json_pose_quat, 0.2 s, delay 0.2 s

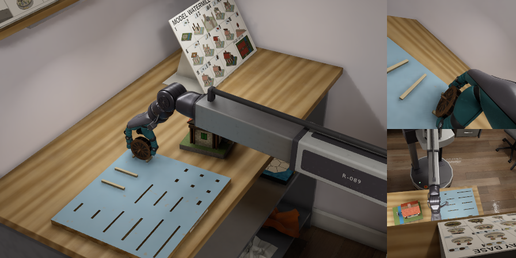R 861 -292 908, 0 0 -100, 96 -28 0, 67, tips 16 3 122, 24 86 123, 6 85 123, -8 30 75, -18 31 68. Base. Camera 345 1084 1954, 20 -80 -56, -97 -24 -2
{"arm": {"position": [0.861, -0.292, 0.908], "rotation": [0.001, 0.799, 0.601, 0.000], "gripper": 0.067, "thumb": [0.016, 0.003, 0.122], "index": [0.024, 0.086, 0.123], "middle": [0.006, 0.085, 0.123], "ring": [-0.008, 0.030, 0.075], "little": [-0.018, 0.031, 0.068]}, "base": [0.000, 0.000, 0.000]}

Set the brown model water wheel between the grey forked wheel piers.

{"arm": {"position": [0.861, -0.293, 0.930], "gripper": 0.051, "thumb": [0.016, 0.022, 0.121], "index": [0.023, 0.074, 0.123], "middle": [0.006, 0.072, 0.121], "ring": [-0.008, 0.029, 0.070], "little": [-0.016, 0.031, 0.062]}}
